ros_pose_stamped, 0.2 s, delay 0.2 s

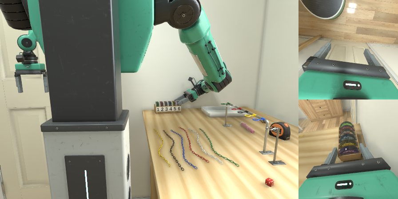R 635 -338 64, -11 88 -47, 99 12 0, 73. L 315 388 202, 0 0 -100, 0 100 0, 110. Base. Camera -571 -141 333, 98 -1 -20, -1 -100 -1
right_pose: {position: {x: 0.6348, y: -0.3385, z: 0.0641}, orientation: {x: -0.567, y: -0.642, z: -0.344, w: 0.386}}
right_gripper: {position: 0.0730}
left_pose: {position: {x: 0.3150, y: 0.3878, z: 0.2020}, orientation: {x: 0.000, y: -1.000, z: -0.001, w: 0.001}}
left_gripper: {position: 0.1100}
base: {forward: 0.0000, left: 0.0000, turn_left: 0.000}

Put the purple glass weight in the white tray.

right_pose: {position: {x: 0.6341, y: -0.3391, z: 0.0638}, orientation: {x: -0.567, y: -0.642, z: -0.344, w: 0.385}}
right_gripper: {position: 0.0330}
left_pose: {position: {x: 0.3149, y: 0.3877, z: 0.2021}, orientation: {x: 0.000, y: -1.000, z: 0.000, w: 0.001}}
base: {forward: -0.0001, left: -0.0001, turn_left: 0.000}
